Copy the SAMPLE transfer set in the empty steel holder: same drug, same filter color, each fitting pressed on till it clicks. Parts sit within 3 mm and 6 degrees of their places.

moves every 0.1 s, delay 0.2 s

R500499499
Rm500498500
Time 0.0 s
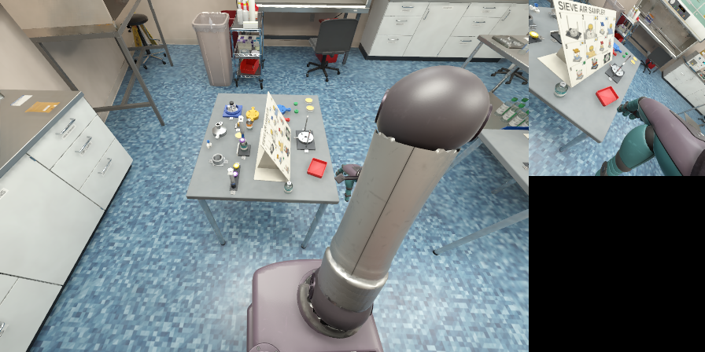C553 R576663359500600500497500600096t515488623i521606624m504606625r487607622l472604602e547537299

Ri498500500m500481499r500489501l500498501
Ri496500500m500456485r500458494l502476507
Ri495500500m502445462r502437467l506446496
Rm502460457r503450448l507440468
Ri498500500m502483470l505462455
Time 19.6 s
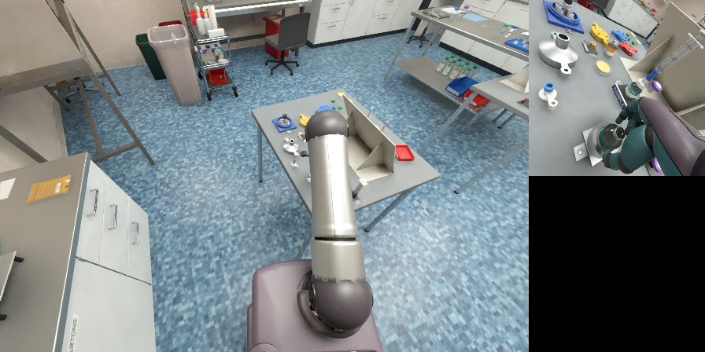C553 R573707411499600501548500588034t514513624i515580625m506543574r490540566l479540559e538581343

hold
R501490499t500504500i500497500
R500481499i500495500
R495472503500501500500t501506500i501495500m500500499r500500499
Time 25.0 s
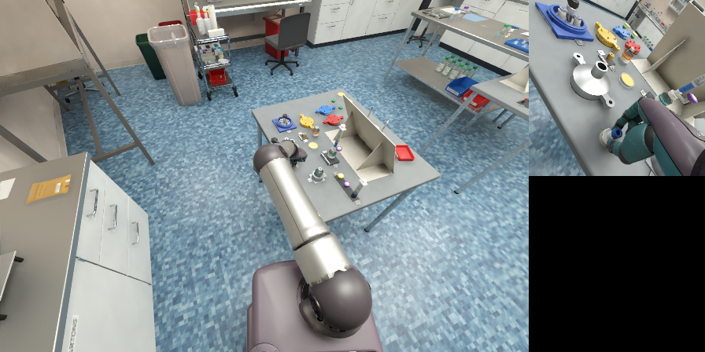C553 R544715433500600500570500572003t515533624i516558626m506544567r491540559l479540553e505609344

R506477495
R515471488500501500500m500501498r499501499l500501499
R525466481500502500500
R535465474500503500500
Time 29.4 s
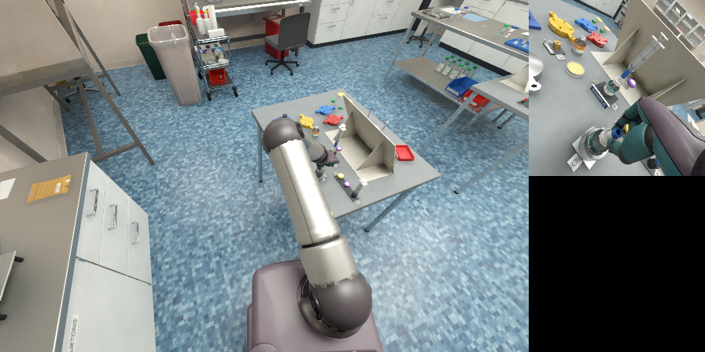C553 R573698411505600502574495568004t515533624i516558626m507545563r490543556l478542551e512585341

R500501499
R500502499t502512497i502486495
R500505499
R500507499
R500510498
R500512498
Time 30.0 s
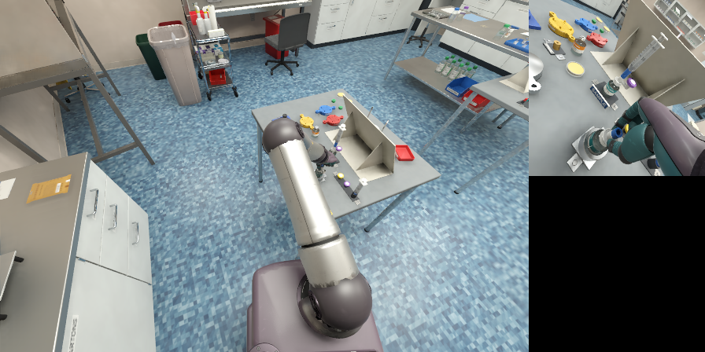C553 R573698411505600502574495568004t515533624i516558626m507545563r490543556l478542551e512585341

R500514498
R501514499t501512496
R501514499
R501513499
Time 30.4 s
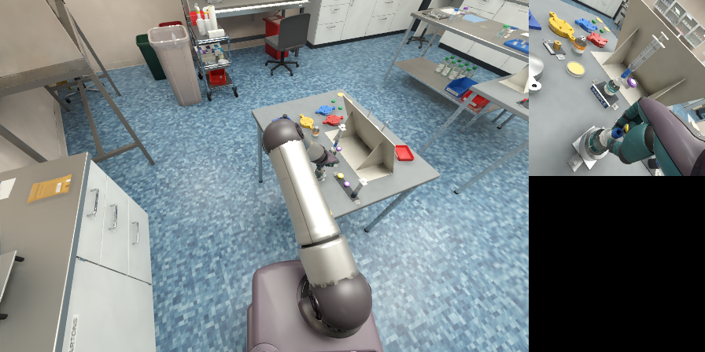C553 R573698412505600502574494568003t515533624i516558626m507545563r490543556l478542551e512586342

R500508498
R500503498
R500499498
R500496498
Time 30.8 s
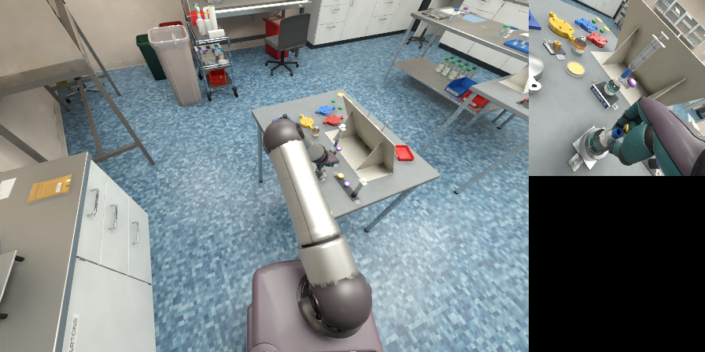C553 R573698412505600502574495567004t515533623i516558626m507545563r490543556l478542551e513586342

R501494498
R501494498
hold
R501497499
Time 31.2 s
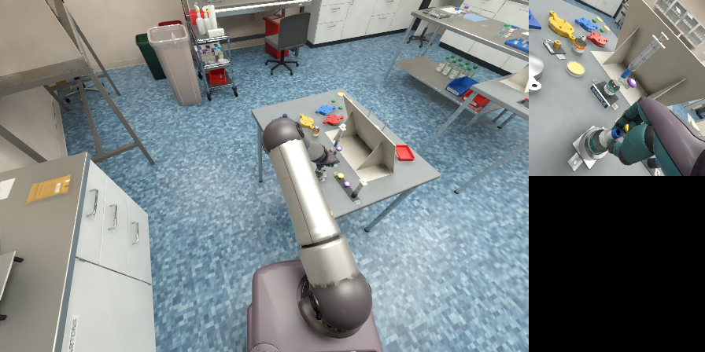C553 R573697410505600502574495567004t515533624i516558626m507545563r490543556l478542551e512585340

hold
hold
R501501499
R500504499
hold
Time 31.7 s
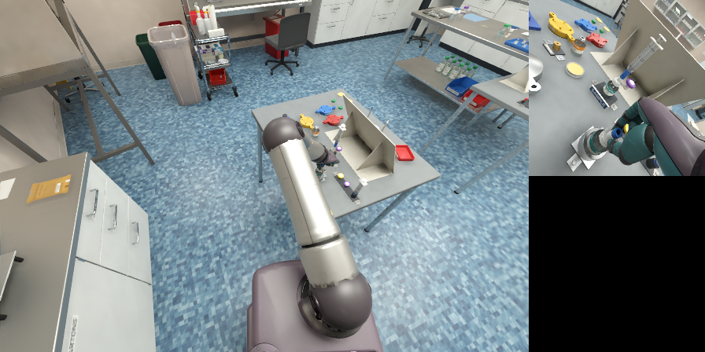C553 R573697410505600502574495568004t515533624i516558626m507545563r490543556l478542551e512584340

hold
R501500499
hold
hold
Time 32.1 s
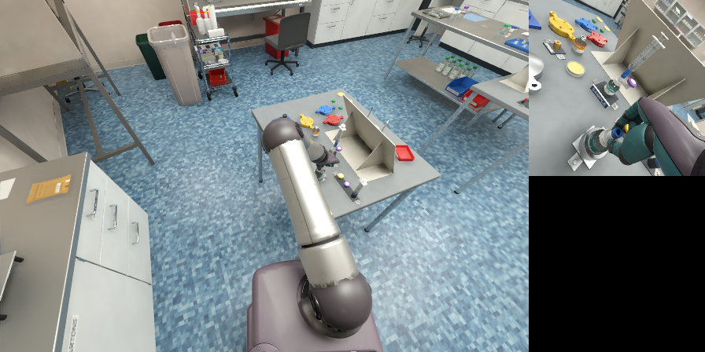C553 R573698410505600502574495568004t515533624i516558626m507545563r490543556l478542551e512585340

Rt501507499i501493498
Rt501500500i500499500
Rt500498500i500502500
Rt500496500i500504500
Rt500493500i499509499m500500502r500499502l500499501
Rm500497504r500498504l501498505
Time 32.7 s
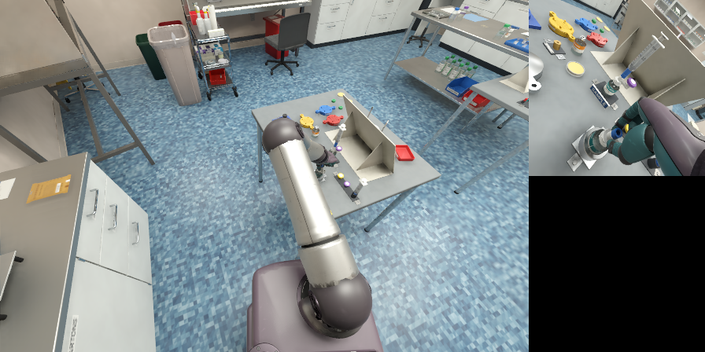C553 R573698410505600502574495568006t515531624i516559626m507545563r490543556l478542551e512585341

Rt500498500i499505500m500499507r500499503l500499503
Ri500501500m500500504r500499506l501499505
Rm500500503l501499504
Rm500500502r500499505
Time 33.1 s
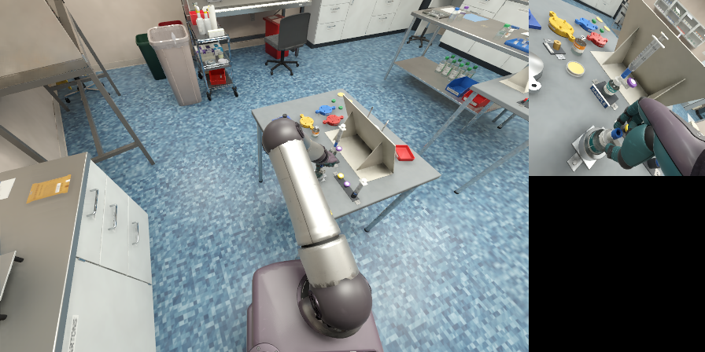C553 R573698410505600502574495568015t515525624i515568625m507543567r490541559l478540554e512585340

Rr500500502l500500502
Rm500500502r500500502
Rm500500502l500500501
Rm500500502
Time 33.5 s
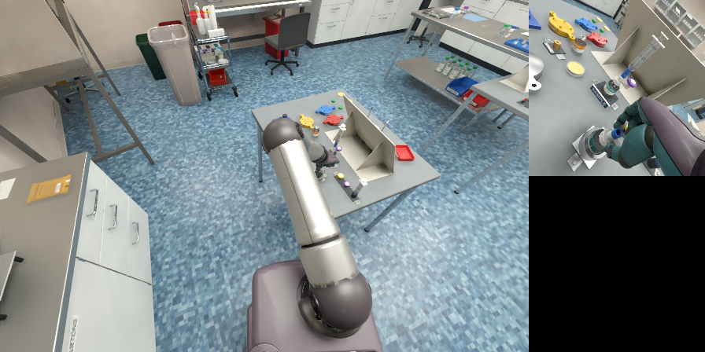C553 R573698410505600502574495568014t515526624i515568625m507543571r490540566l478540559e512585341

R500498499t500493500i500506500m500500502
R501488499t500492500i500508500m500500502
R503478498m499501502
R514476494497498498500
R528482490494495495500
R543498485491492493500
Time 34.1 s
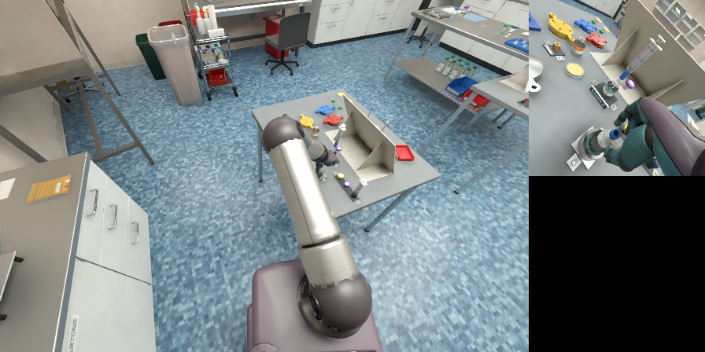C553 R573695410505600502574495567025t515519624i515575625m506543574r490540566l479539559e512583340

R552512481489489491500
R555521480488489490500
R553524481489489491500
R545522483491491492500
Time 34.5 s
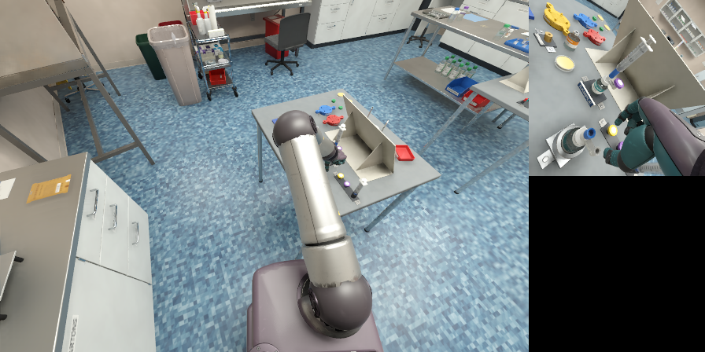C553 R585692406512599494568496573027t515518624i515576625m506544574r490540566l479539559e520580340

R536519486493493494500
R523511491495495496500
hold
hold
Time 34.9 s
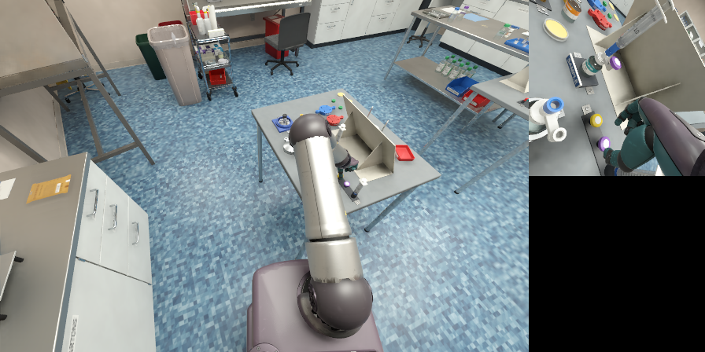C553 R600700400523596484559499581027t515518624i515576625m506544574r490540566l479539559e529585344

R501500498
hold
hold
R503508497
R505516496
